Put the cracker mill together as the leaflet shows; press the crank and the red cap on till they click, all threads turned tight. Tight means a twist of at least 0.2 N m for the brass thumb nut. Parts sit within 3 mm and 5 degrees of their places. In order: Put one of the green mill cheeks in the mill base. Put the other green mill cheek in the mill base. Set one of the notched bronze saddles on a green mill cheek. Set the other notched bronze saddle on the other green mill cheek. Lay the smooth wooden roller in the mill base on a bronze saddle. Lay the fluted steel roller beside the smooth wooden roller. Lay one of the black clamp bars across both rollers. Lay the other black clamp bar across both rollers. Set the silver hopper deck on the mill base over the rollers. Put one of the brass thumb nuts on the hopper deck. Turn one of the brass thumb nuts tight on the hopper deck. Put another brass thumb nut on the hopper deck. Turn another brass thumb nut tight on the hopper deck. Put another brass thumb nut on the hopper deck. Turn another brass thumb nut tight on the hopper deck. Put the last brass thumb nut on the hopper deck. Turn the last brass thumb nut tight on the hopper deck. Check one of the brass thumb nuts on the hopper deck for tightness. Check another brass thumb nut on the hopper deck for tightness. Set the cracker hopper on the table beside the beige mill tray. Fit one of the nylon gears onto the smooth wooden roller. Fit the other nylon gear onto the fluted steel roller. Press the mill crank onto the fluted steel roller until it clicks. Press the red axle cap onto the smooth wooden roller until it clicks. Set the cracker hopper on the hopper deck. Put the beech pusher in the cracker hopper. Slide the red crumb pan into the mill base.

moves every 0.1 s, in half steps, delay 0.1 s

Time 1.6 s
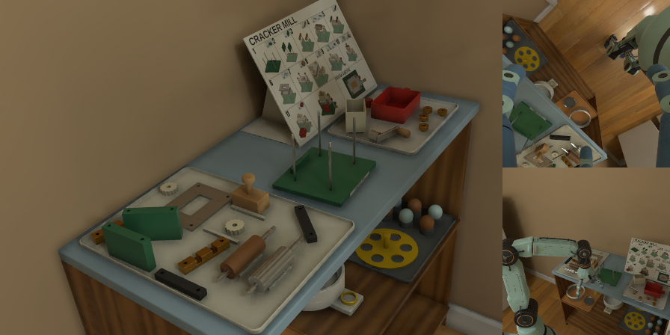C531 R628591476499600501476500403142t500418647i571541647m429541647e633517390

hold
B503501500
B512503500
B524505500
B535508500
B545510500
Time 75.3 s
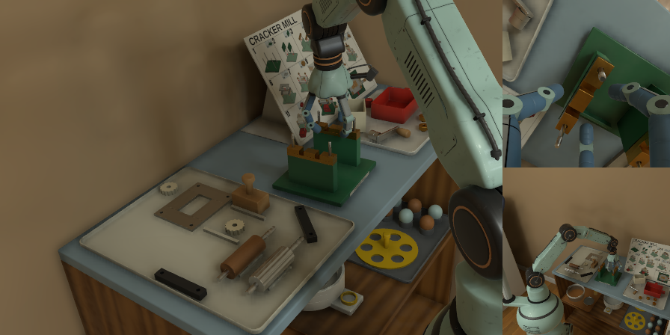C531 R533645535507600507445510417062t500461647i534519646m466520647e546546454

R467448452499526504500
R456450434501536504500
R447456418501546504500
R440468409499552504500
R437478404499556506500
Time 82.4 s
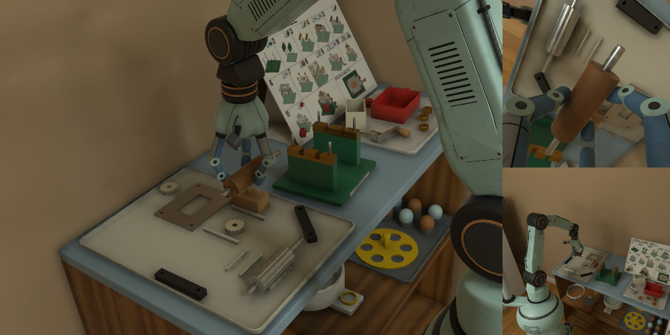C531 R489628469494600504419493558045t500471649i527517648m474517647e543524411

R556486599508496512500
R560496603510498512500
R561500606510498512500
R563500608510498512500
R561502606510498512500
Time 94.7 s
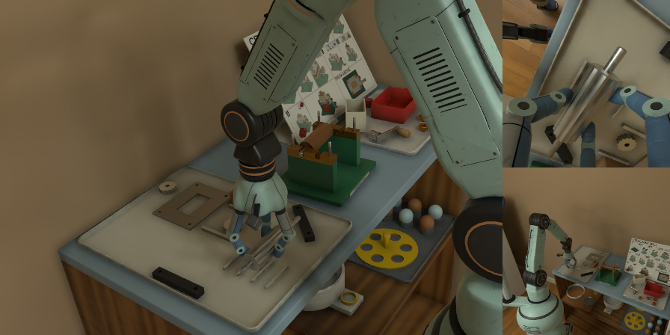C531 R493655446500600500420500560046t500475648i527520647m473519647e537526411

R500416500
R500394502
R503386507500500500500
R509392520503500505500
R520416538507500509500
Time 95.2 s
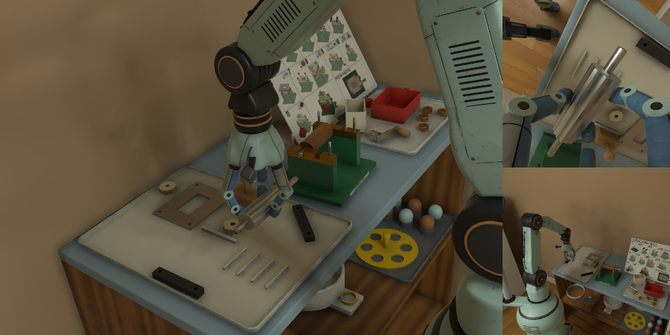C531 R494630447499600501420499560046t500475648i527520647m473519647e552519400

R532444560511498516500
R543464582516498523500
R551484596519498530500
R557496605521498532500
R559500609523498532500
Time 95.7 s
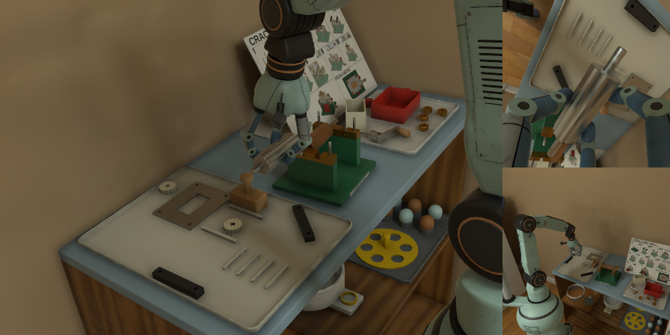C531 R504619468477596514422474556046t500474648i527520647m472519647e559518396

R561500610523498532500
R562502612525498531500
R562502612525500531500
R560502612525500533500
R559504609525500533500
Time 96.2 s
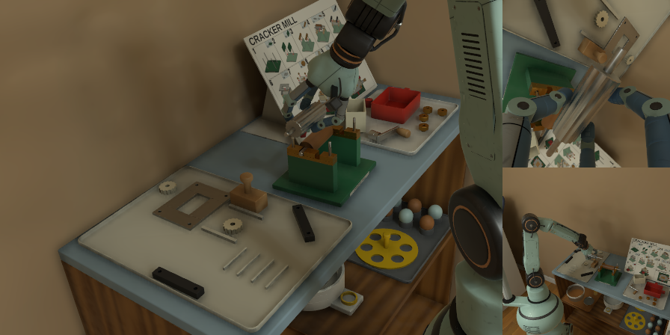C531 R518619495452583530432444547045t500474648i527519647m472518647e558519406

R553516598524500528500
R545532585520500524500
R531554558513500516500
R522574538510500512500
R509578518
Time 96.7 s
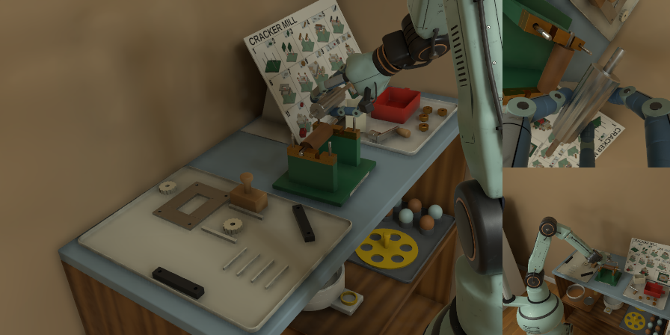C531 R531628521434561543448421533045t500474648i527519647m472518647e563529437

R501572504502502502500
R499548496
R501528496
R500510498
R500502498
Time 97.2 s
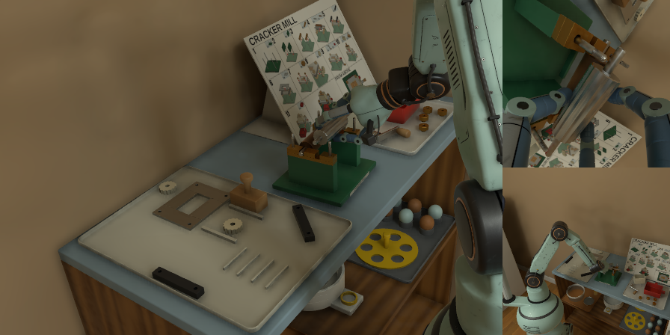C531 R531642523433559545450419532045t500474648i527519647m472518647e563535446

hold
hold
hold
R500500498502498500500
R502502498504496501500
R502506498504498501500
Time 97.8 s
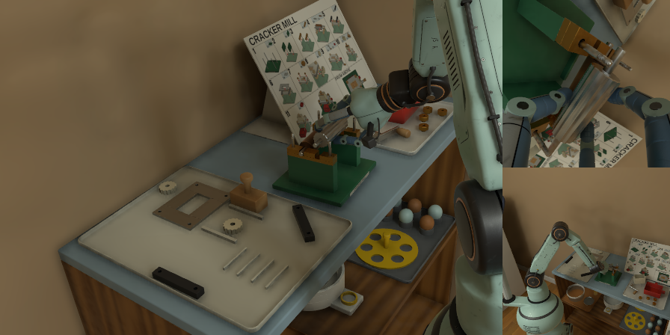C531 R531643522432559545450419530045t500474648i527519647m472518647e564535446

R500508500
R500508500
R500508498
R500508498
R500508498
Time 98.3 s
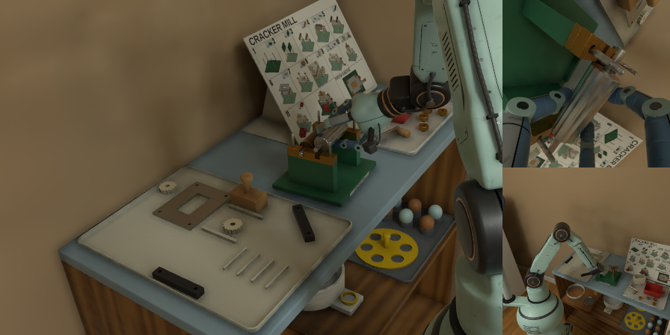C531 R531645522432558545450419530045t500474648i527519647m472518647e564537448

R502508500
R502508500
R500508500
R500508498
R500508498
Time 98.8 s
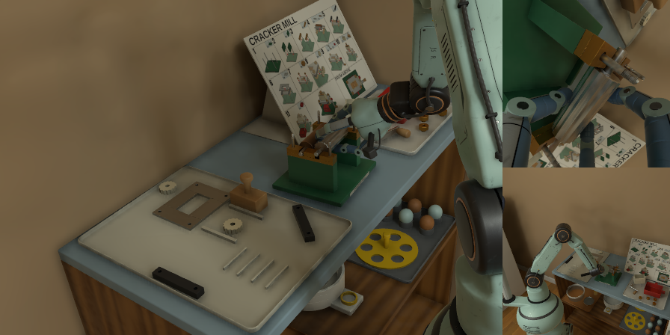C531 R531648523432558545450419530045t500474648i526519647m472518647e564538450

R500508500
R500508500
R500506498
R500498500
hold
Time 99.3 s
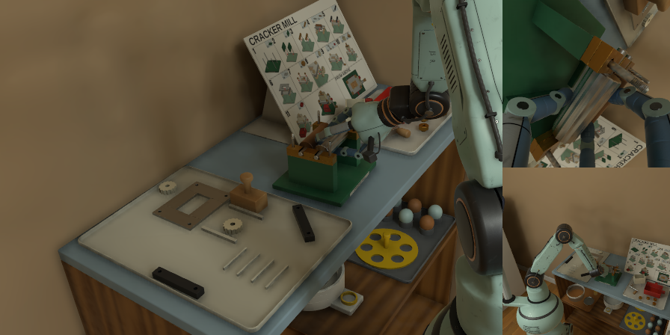C531 R531649522432558545450419530045t500474648i526519647m472518647e564539451

R500498500t500509497i500493499m503495499
Rt500514495i499489498m505492498
Rt500519493i499486497m506490497
Rt500525490i498482496m508487495
Rt500510495i506493498m495497498
Rt500488497i512497499m488501499
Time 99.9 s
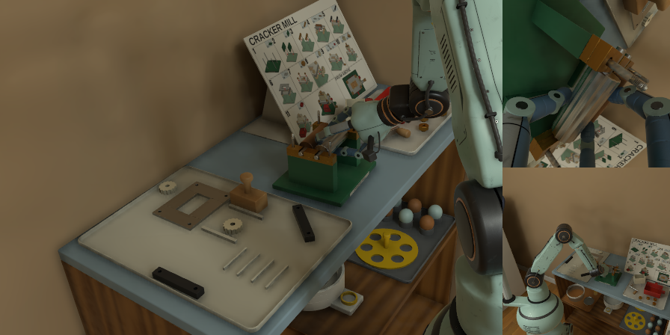C531 R531649523432558545450419530047t500472648i528519646m472518647e564539451

Rt500485496i517500499m482505499
Rt500482497i518504500m480508500
R502502498t500489501i512508501m492507501
Rt500499503i501510502m505502501
Rt500505503i491503501m510498501
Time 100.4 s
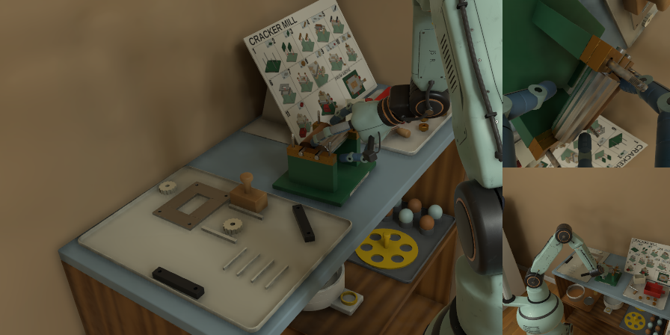C531 R532649522432558545450419530085t500454646i547526647m455526647e564539451

Rt500507501i489496500m508496500
Rt500505499i492493499
Rt500504499
hold
hold
hold
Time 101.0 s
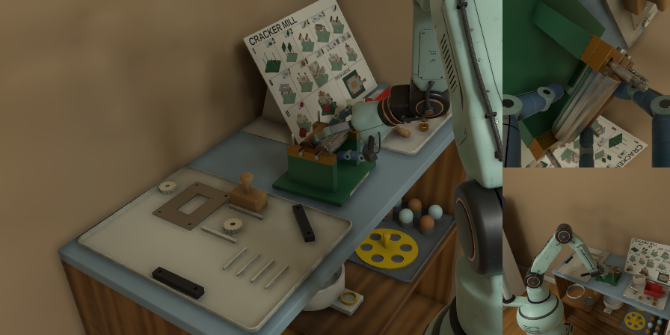C531 R532649522432558545450419530066t500462647i536522647m463522647e564539451

R502494498t500499500i497498500m504497500
R505488497t500503499i495496499m505497499
R510478491t500499500i498498500m503498500
R512472488500500498500
R509470481499496492500
R502470474498494486500
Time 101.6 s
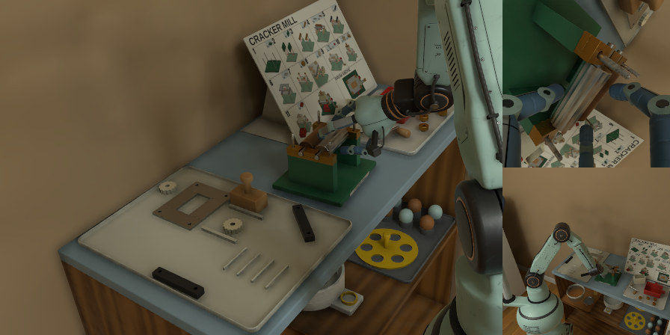C531 R534644520433559545449419529061t500462647i533519647m466520647e564534445

R490476466500490478500
R479486458497486469500
R469492454496482463500
R466496452494478461500
R464500449492476460500
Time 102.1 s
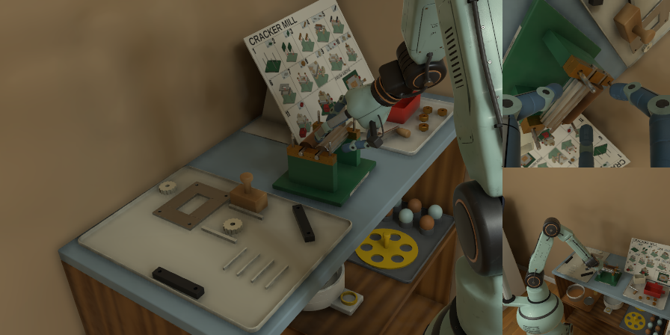C531 R529640509446576536426437523061t500461647i533519647m466520647e558526429

R464504451492476460500
R464510451492476460500
R464518451490474462500
R464528449488472463500
R464538449486472463500
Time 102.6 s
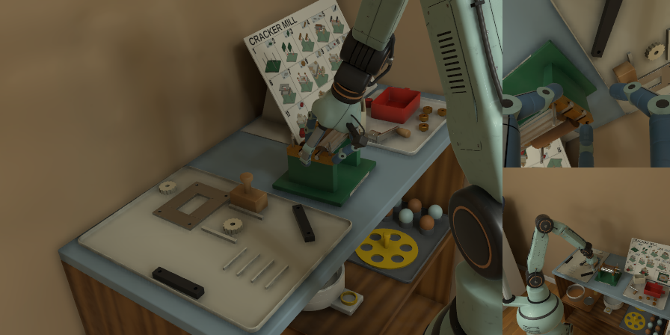C531 R521643496469593521406466508061t500461647i533519647m466520647e552525423

R466544452486474465500
R467546454485474469500
R474546463486478475500
R480540472489484482500
R489530482494490489500
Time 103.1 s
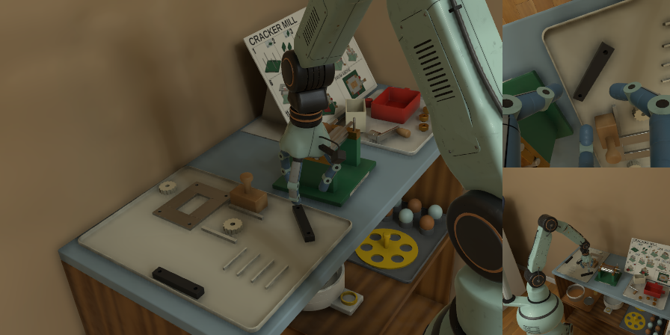C531 R512656482496600503401497486061t500461647i533519647m466520647e539531428

R493518491497496495500
R499508496
hold
hold
hold
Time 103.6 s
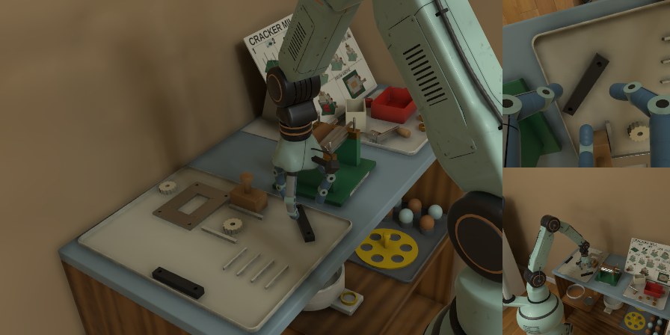C531 R511659480500600500402500483061t500461647i533519647m466520647e538532429

R500502500t500505500i496497500m505497500
R500506500
R498510500t500505500i495498500m505497500
R498514502t500505500i495498500m505497500
R498518502498500500500t500503499i497498499m503498499
R498520502t500506498i492495497m508495497
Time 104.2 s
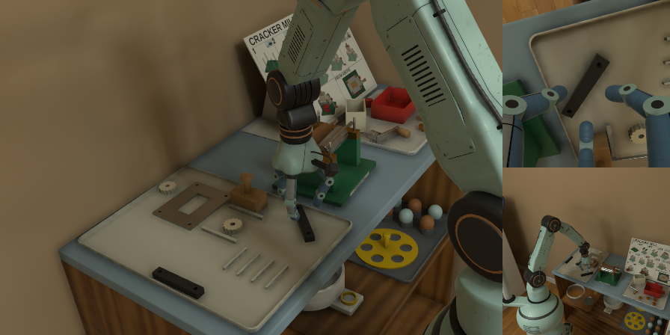C531 R510662481500600500402500483047t500469647i527516647m473516647e536534432

R498522502t500502499i497498499m503498499
R500524500t500504499i494497498m506497498
R500524500t500497501i503502501m497502501
R500524500t500498502i503502502m497502502
R500518500m496502502
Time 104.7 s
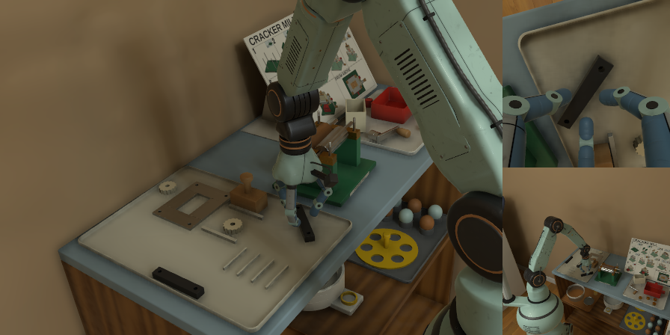C531 R510667481500600499402500483036t500472645i522513645m478513645e534537434

R500510500
R500506500
hold
hold
hold
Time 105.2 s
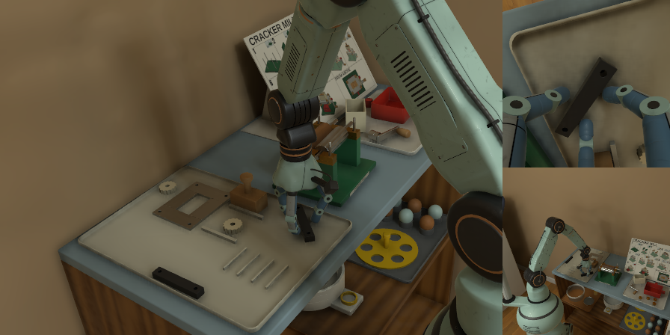C531 R510670481500600500402500483043t500470647i526515647m475515647e533538436

Rt500506500i495497500m505497500
hold
Rt500506500i495497500m505497500
Rt500506500i495497500m505497500
Rt500506500i495497500m505497500
Rt500501500i495497500m505497500
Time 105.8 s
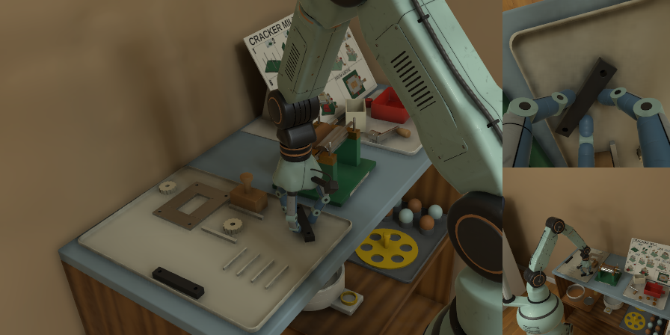C531 R510670481500600500402500483028t500478648i519512647m481511647e533538436

Rt500500499i495496499m500500499
Ri494496499
Ri497497499
Rt500507498i496497498m506496498
Rt500511496i492494495m511493496
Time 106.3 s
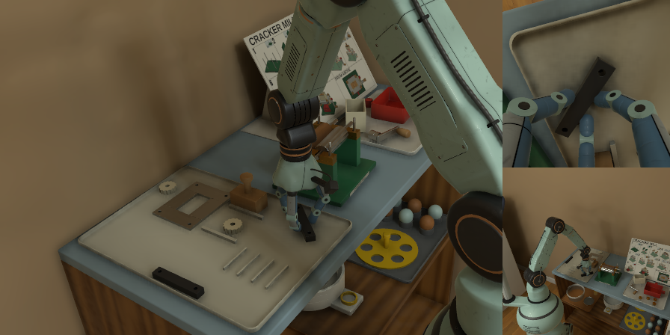C531 R510670481500600500402500483026t500477647i515510647m482511646e533538436

Rt500513495i489492493m514491494
Rt500513495i490491494m509492496
Ri495492496m504493497
Rt500512495i499492498m500493498
Ri500491498m500492498
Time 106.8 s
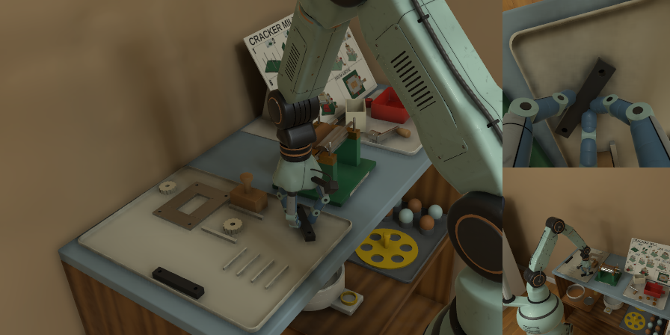C531 R510670481500600500402500483015t500478647i508509644m491509644e533538436

hold
R500498500
R500494500i501490498m500492498
R500486500
R500474500i502490499m499491499
R500466500
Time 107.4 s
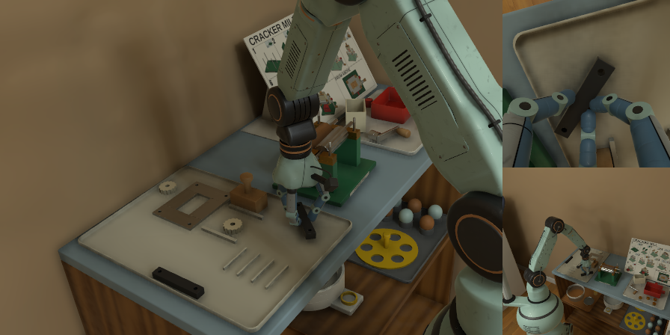C531 R510667481500600500402500483015t500477647i509508644m491508644e535536434

R500462500
R500464502t500514494m498491498
R500474500
R500484500
R500494500
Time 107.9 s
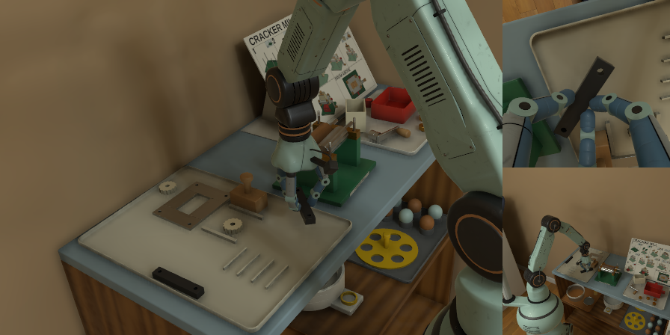C531 R510659481500600500402500483015t500477647i509507645m490508644e537533430

hold
hold
R501486506500506500500
R504468513500514500500
R510446522500526500500
R515426533500536500500
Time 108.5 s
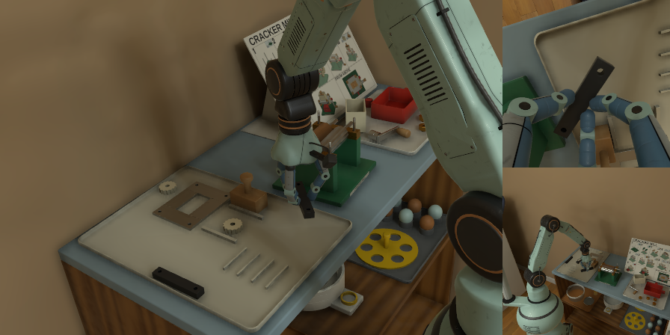C531 R511654483500600499400500490015t500477647i509507645m490508644e540531428

R519414544498548500500
R524410553498560500500
R528422562498568500500
R530444566496572499500
R530470566496574499500
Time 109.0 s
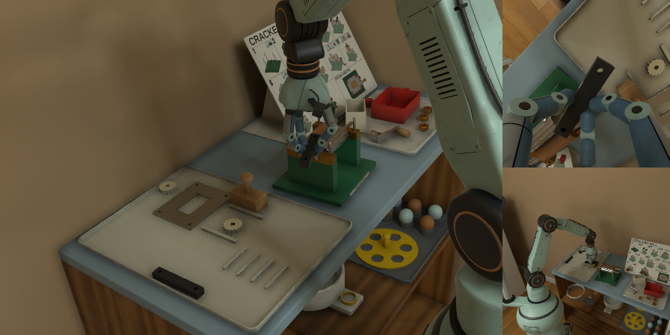C531 R516633495499600499407499537015t500477647i509507645m490508644e545528427

R531484570498576500500
R531494570498578500500
R531500568496576499500
R531502568496576499500
R531502568496578499500
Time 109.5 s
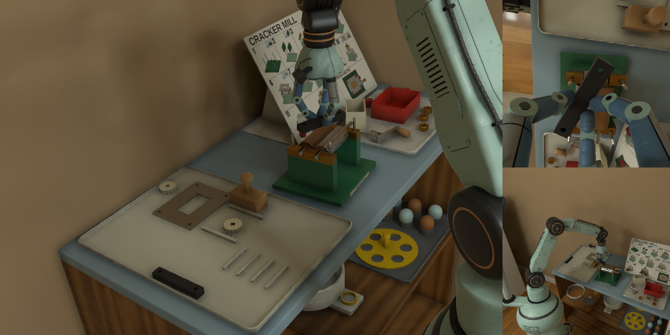C531 R526629515496600495462503592015t500477647i509507645m490508644e548536442

R530502566496576499500
R531502568496578497500
R530504566496574497500
R527508559496566499500
R523512546496554499500
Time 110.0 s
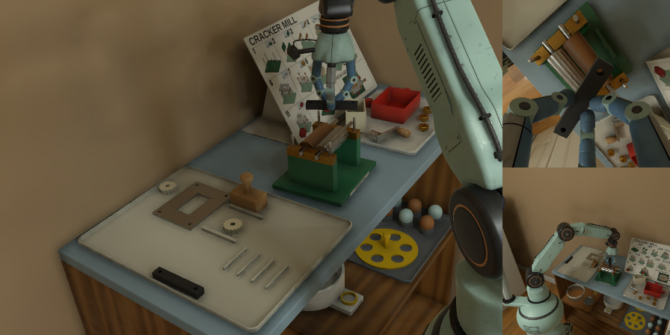C531 R534629534494600494533508594015t500477647i509507645m490508644e552547456

R515514533498540498500
R509514520500522498500
R503512509500508500500
R502508502
R500502500502500500500
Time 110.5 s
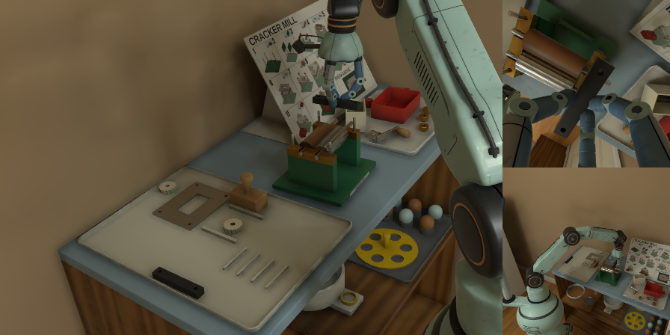C531 R537633540493600493556510582015t500477647i509507645m490508644e553552461

hold
hold
R500500500
R500504498
R500510498
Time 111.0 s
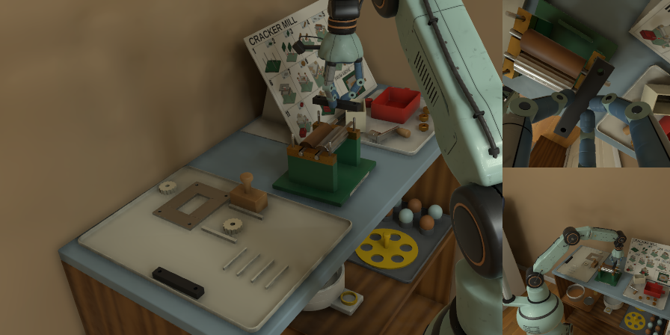C531 R537633540493600494556509583015t500477647i509507645m490508644e553551461

R498510498500498500500
R498510498
R498510498
R498510498500498500500
R498510500
